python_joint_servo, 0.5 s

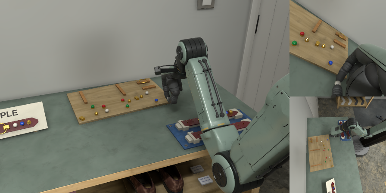R joints 21 18 116 -4 -98 5, 606 -193 903, 1 0 -100, 89 -46 1, 0, tips 22 41 129, 24 69 131, 8 52 84, -13 49 75. Torso joints 577. Base. Camera -10 431 1393, 68 -56 -48, -64 -77 -1
arm.servo_j([0.359, 0.322, 2.032, -0.075, -1.703, 0.086])
arm.gripper.move(0.000)
arm.move_thumb(0.022, 0.041, 0.129)
arm.move_index(0.024, 0.069, 0.131)
arm.move_middle(0.008, 0.052, 0.084)
arm.move_ring(-0.013, 0.049, 0.075)
torso.move(0.577)
base.move(0.000, 0.000, 0.000)

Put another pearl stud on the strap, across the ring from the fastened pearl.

arm.servo_j([0.554, 0.159, 2.253, 0.106, -1.768, -0.123])
arm.move_thumb(0.022, 0.043, 0.129)
arm.move_index(0.024, 0.067, 0.130)
